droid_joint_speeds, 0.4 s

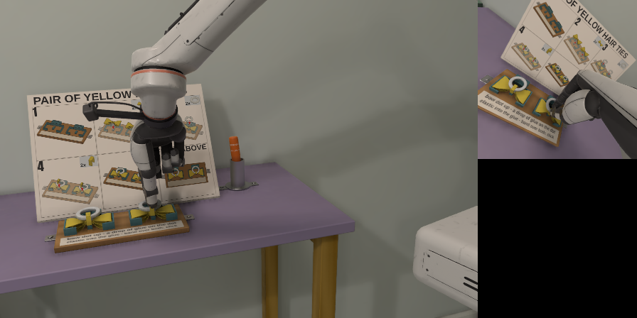R joints -39 42 88 -64 45 81, 669 362 61, 0 0 -100, 96 -27 0, 0, tips 21 59 177, 23 76 179, 9 62 98, -14 58 87, -31 57 79. Torso joints 527. Base. Camera -153 652 393, 82 -50 -29, -53 -85 -3

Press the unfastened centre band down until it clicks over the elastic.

[0.01, 0.05, 0.03, -0.06, -0.10, 0.07, 1.00, 0.002, 0.026, -0.008, 0.003, -0.022, -0.010, 0.000, 0.000, -0.011, -0.002, 0.002, -0.009, 0.001, 0.003, -0.009, -0.001, 0.000, 0.000, 0.000]
